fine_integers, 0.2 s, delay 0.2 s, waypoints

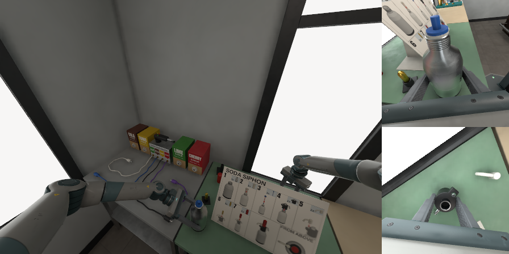R 604 -612 40, 0 0 -100, -94 -35 0, 55. L 488 -65 59, -27 -82 -50, -95 31 0, 85. Base. Camera 148 -7 776, 87 -4 -49, -5 -100 0
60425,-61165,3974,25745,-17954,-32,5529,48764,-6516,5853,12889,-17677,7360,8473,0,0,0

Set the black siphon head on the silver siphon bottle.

60517,-61158,13481,26977,-16061,-60,4621,48751,-6471,5883,12768,-17802,7272,7447,3,7,0
